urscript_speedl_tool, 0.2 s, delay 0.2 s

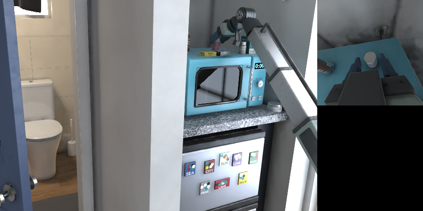R 288 128 1639, -40 54 74, 88 0 48, 57. Camera 1592, 1 27 96, 100 -2 0

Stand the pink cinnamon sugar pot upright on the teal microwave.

speedl(in_tool([-0.071, -0.086, -0.170, -0.02, 0.05, 0.02]), a=5)
rq_move(102)
